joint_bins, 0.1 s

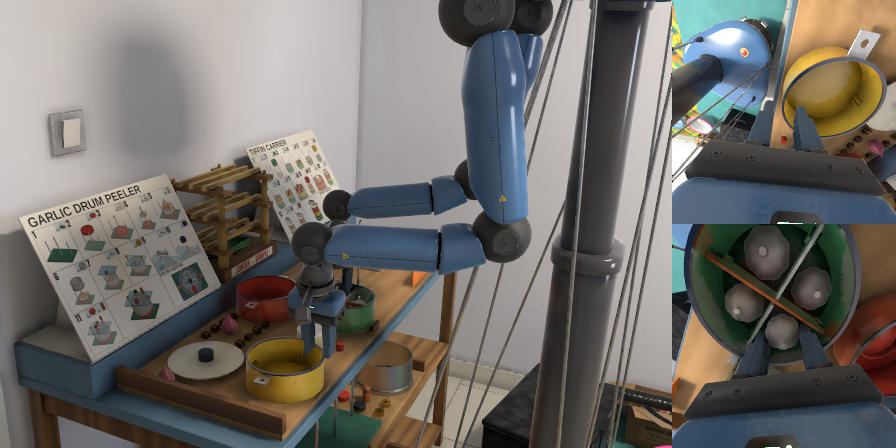R joints -20 5 77 0 -82 65, 436 -84 841, 0 0 -100, 70 71 0, 43. L joints 19 -17 108 10 -93 -108, 313 257 888, 1 -18 -98, 100 3 0, 30. Torso joints 831. Base. Camera -168 1253 1480, 40 -87 -30, -91 -42 3

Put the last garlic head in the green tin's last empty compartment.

128 128 128 128 128 128 158 128 129 121 127 132 127 82 128 128 128 128
